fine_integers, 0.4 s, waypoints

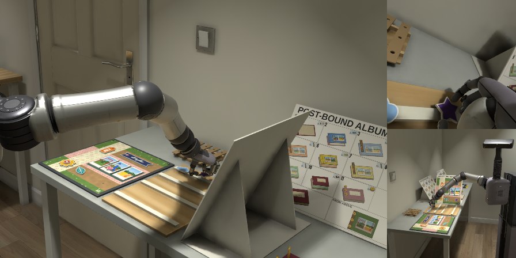R 588 -405 831, 18 12 -98, 56 -83 0, 20, tips 14 16 91, 14 62 92, 5 37 55, -8 34 50. Base. Camera -723 -888 1509, 87 35 -35, 38 -92 3
58766,-40518,83078,-29336,-8932,-3142,2006,1361,1648,9081,1397,6170,9179,544,3658,5530,-837,3440,4952,0,0,0

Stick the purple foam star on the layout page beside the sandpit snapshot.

57686,-38507,84082,-29338,-8933,-3126,526,1361,2134,8969,1464,5683,9045,544,3741,5461,-836,3523,4887,2,14,2
